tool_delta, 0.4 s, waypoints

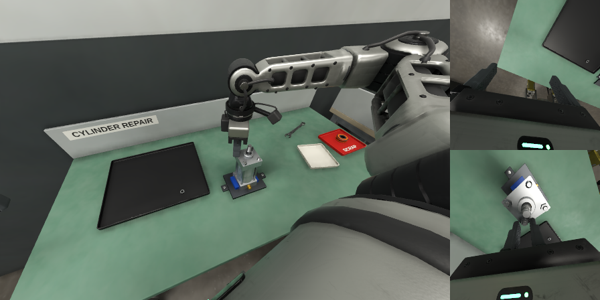R 36 322 325, 0 100 0, -9 0 -100, 20. L -409 225 77, 0 100 0, 84 0 54, 110. Base. Head -33 45. Camera 477, 0 71 71, 100 0 0

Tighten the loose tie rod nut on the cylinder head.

R501503500500500418500 L500500500 B500500500 E501500
